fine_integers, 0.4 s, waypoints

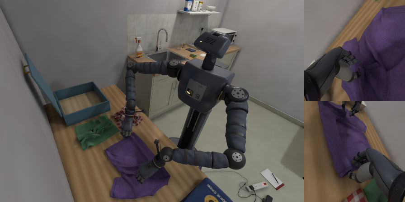R 485 -218 833, 0 0 -100, 78 62 0, 28, tips 15 25 124, 21 68 125, 4 68 125, -13 69 122, -27 71 109. L 601 74 840, 0 0 -100, -90 44 0, 28, tips 15 -25 124, 20 -68 125, 4 -68 125, -12 -69 122, -28 -71 109. Base. Camera 890 327 1690, -58 -52 -62, -71 69 9
48515,-21843,83327,13620,28306,-59,2806,1546,2517,12441,2121,6823,12525,374,6824,12509,-1266,6854,12198,-2747,7109,10871,60057,7400,84028,-16563,26630,29,2809,1482,-2521,12418,2048,-6840,12514,400,-6819,12512,-1234,-6906,12176,-2752,-7102,10901,0,0,0

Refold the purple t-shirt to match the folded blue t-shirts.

53515,-22104,88683,17951,25727,11,2847,1525,2469,12435,2122,6815,12527,339,6771,12538,-1263,6861,12194,-2738,7117,10868,64535,6311,89615,-19145,24866,35,2799,1508,-2501,12411,2060,-6906,12491,400,-6860,12511,-1285,-6872,12121,-2729,-7090,10885,-13,0,3
